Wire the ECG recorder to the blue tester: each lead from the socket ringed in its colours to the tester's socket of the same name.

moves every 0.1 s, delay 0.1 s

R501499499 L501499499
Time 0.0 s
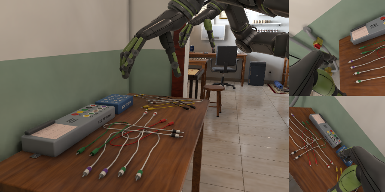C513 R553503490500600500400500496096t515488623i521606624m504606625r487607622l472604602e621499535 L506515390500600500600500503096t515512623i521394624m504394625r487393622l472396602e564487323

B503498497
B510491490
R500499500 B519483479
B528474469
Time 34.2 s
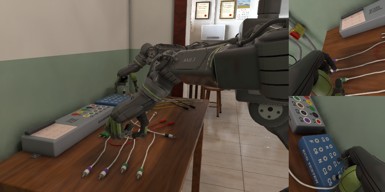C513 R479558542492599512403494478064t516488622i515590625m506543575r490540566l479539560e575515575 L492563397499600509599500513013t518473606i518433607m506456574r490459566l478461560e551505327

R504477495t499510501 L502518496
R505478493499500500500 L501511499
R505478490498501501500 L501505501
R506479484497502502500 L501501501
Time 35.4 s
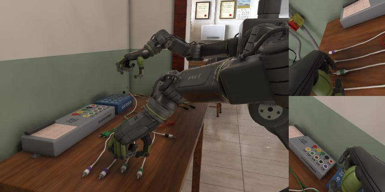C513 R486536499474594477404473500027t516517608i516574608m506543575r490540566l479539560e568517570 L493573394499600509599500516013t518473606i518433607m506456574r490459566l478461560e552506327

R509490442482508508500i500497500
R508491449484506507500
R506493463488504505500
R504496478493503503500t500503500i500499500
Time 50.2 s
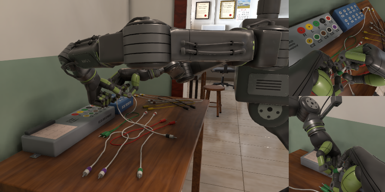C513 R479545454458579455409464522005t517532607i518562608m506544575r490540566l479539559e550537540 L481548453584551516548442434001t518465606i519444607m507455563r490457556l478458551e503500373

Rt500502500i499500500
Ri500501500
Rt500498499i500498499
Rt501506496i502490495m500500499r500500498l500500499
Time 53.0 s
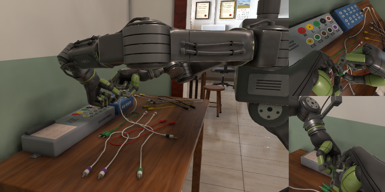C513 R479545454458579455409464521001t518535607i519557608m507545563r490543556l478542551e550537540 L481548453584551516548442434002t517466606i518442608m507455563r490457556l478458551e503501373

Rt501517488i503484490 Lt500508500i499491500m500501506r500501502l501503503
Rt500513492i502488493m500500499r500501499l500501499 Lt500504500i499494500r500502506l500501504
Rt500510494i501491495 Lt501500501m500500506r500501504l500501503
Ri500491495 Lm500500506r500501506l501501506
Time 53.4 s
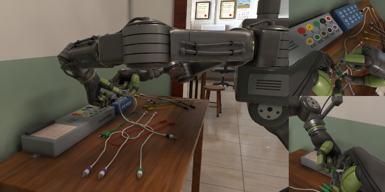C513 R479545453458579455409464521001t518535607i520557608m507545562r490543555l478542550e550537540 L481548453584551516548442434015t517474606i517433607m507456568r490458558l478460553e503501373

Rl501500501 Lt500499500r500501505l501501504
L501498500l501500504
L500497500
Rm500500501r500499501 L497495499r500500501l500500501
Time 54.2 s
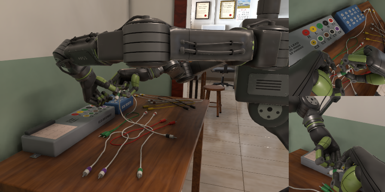C513 R479545454458579456409464521001t518534607i518557608m507545563r490543556l478542551e549536540 L477545451583553516549443434013t517473606i517433608m507456574r490460566l479461559e503499373

R484491511513494495500 L514480465495499522500
R479489515518492492500 L524479460494499526500
R474488519522491490500t501511493i502489493 L529479458494499528500
R470491520524490489500t502513492i503487492 L531479458493499529500
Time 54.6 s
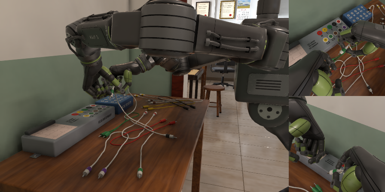C513 R472543458468589468405469508001t518535607i518557608m507545563r490543556l478542551e545526540 L481539436563577513566456439013t517473606i517433608m507456574r490460566l479461559e514493355

R467497522524490489500t502515491i503486491 L532480458493499530500
R468505522522491491500t502517489i504484489 L531481459493500528500
R471512521518492493500t502519488i504483488e489481477 L528484463494500525500
R476519518514494494500t502520487i504482487e492492478 L523487471495500520500
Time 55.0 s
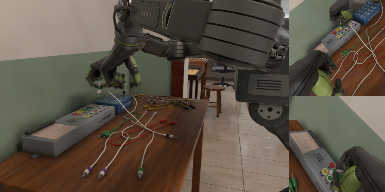C513 R459543468486599498402485486001t519534607i518557608m507545563r490543556l478542551e538510533 L492531417523597505581484443013t517473606i517433608m507456574r490460566l479461559e536495334

R484522513510496496500e495503482 L516491481496500514500
R492524507506498498500e498507489 L510494489497500508500
R497522504t502519488
R500517502t501515492i503486491m500500499r500501499
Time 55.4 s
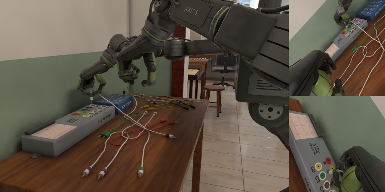C513 R451552474492599513403495478001t519535607i519557608m507545563r490543556l478542551e536509526 L498528407500600500583500445013t517473606i517433608m507456574r490460566l479461559e550502328

R501511501t500510495i502490494l500500499 L501499501
R501506500t500509495i502491494
hold
Rm500500501
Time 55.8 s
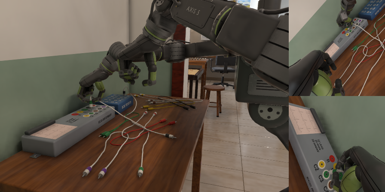C513 R451558474492599513403495478001t518534607i519557608m507545562r490544555l478542550e536512525 L498528407500600500583500444013t517473606i517433608m507456574r490460566l479461559e550502327

hold
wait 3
R502498501
hold
hold
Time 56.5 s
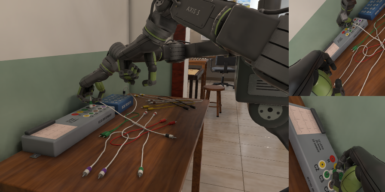C513 R451558474492599513403495478002t518534607i519557608m507545563r490544555l478542550e536512525 L498528407500600500583500444013t517473606i517433608m507456574r490460566l479461559e550502328

hold
R501499501502500501500
R501500501505500502500
R501501500508499502500
R500502500510499502500
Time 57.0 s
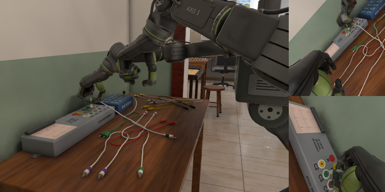C513 R451558475491598517403495478002t518534607i519557608m507545563r490544555l478542550e536512525 L498528407500600500583500444013t517473606i517433608m507456574r490460566l479461559e550502328

R500504500509500502500
R501504501506501502500
R501504501
R502505500
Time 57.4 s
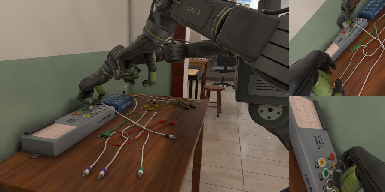C513 R450560475488595528403495477002t518534607i519557608m507545563r490544555l478542550e535512522 L498528407500600500583500444013t517473606i517433608m507456574r490460566l479461559e550502328

R502504500
R501502500
R501501501
Rt501510495i502490494r500499500l500500501
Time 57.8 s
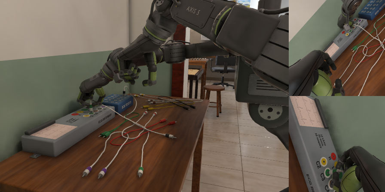C513 R451562475488595529403494477002t518534607i519557608m507545563r490544555l478542550e535513521 L498528407500600500583500444013t517473606i517433608m507456574r490460566l479461559e550502328

Rt501512494i502488493
Rt501514492i502486491
Rt502516491i502485490
Rt502519488i501483488
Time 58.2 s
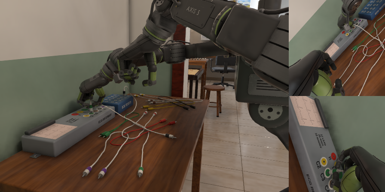C513 R451562475488595529403494477001t518534607i521556608m507545563r490543555l478542551e535513521 L498528407500600500583500444013t517473606i517433608m507456574r490460566l479461559e550502328

R501502501t502520487i503482487
R501505501
R501508500
R501509501
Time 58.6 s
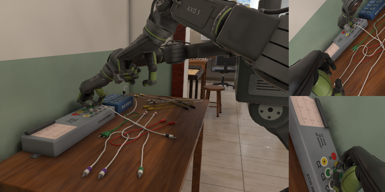C513 R451562475488595529403494477001t518534606i519557608m507545563r490543555l477542551e535513521 L498528407500600500583500444013t517473606i517433608m507456574r490460566l479461559e550502328

R501509501
R501512501
R502514501
R501515502
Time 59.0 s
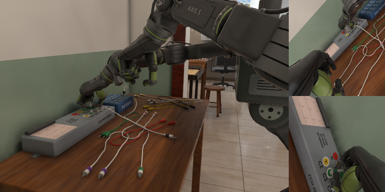C513 R451564475487595529403494477001t517535606i518557608m507545563r490543555l477542551e535514521 L498528407500600500583500444013t517473606i517433608m507456574r490460566l479461559e550502328

R501516502
R501514502
hold
hold
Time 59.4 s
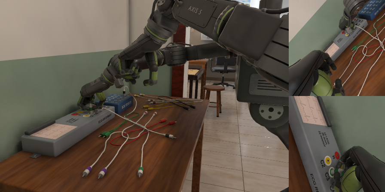C513 R451566475486595529403493477001t516535605i518558608m507545562r490543555l478542551e536515521 L499527407500600500583500444013t517473606i517433608m507456574r490460566l479461559e550502328

R500513501
hold
hold
R500505501t504519490i504481488
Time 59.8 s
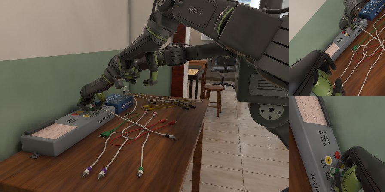C513 R451566475487595529403493477001t516535605i518558608m507545562r490543555l478542551e536516521 L499527407500600500583500444013t517473606i517433608m507456574r490460566l479461559e550502328

R500500501t504513498i502487497m500499503r500499502l501499501
R500499501t502493514i498508513m500498507r500498506l501498505
Rt500475518i497525516m500499507
R501502502t498471514i496535513m500499506r500499508l501498507
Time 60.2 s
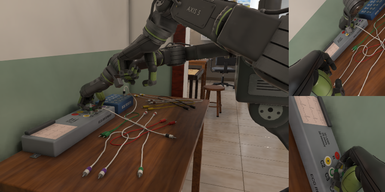C513 R451565475487595528403494477001t517534610i518556612m507544565r490542558l478541552e536515521 L498528407500600500583500444013t517473606i517433608m507456574r490460566l479461559e550502327

R501501501t496472507i499525505m499500508
R503503498t499475502m499501509
R504503494500500499500t501476500m499501508
R505500489t505481499m500502505 L502500502500504500500
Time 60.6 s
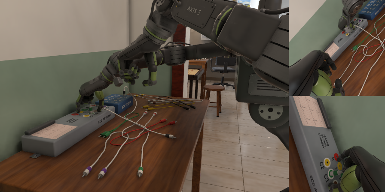C513 R451564474488595529403494477042t511509624i515590626m506543574r490541565l479539559e535514520 L498528406500600500583500444013t517473606i517433608m507456574r490460566l479461559e550502327

R506495485t506489499 L503501503500508500500
R506487485t503503501m500500499 L504503506500515500500
R506483487t500510501m500499497 L506505508500522500500
R506481489t499511501m500499496 L507507510500527500500
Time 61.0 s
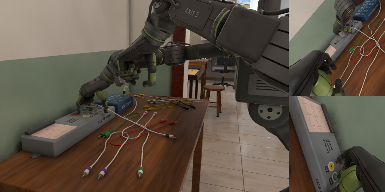C513 R453563468488595529403495477060t516492624i515591626m506545578r490541566l479539559e535514517 L499529408500600500575499434013t517473606i517433608m507456574r490460566l479461559e550502327

R506480490 L508508512501531499500
R506480491 L508508513501532499500
R506480492e498488494 L507508513501532500500
R506479493e499487496 L508508512500532500500
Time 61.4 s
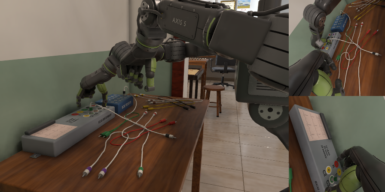C513 R455555463488595529403495477049t515503624i515591626m506544574r490541566l479539559e534510515 L502532413501600500540499408013t517473606i517433608m507456574r490460566l479461559e548501328

R508480495498500501500e499490501 L508508512500532499500
R515480504494502502500e502490519 L508508512500532499500e479492511
R522480516489504504500t500501499i500497497e507488540 L508508512501532500500e478490513
R530480530483505506500t501507494i500489485e515495559 L508506513501532500500
